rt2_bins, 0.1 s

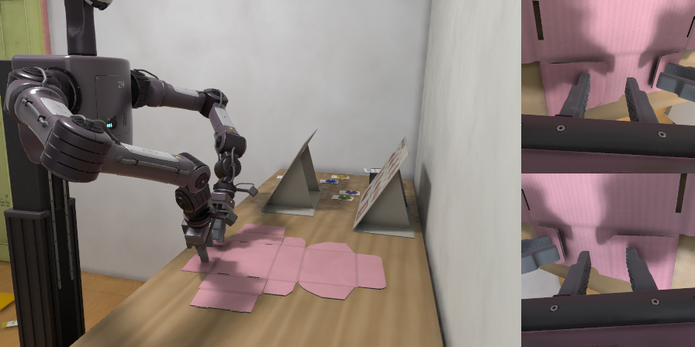R 393 -21 36, 0 48 -87, 0 -87 -48, 40. L 394 82 35, 0 -49 -87, 0 -87 49, 40. Base. Camera 737 -1063 503, -19 96 -23, 98 19 2

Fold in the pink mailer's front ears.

0 130 120 141 118 128 128 162 131 136 141 138 128 128 162 128 128 128
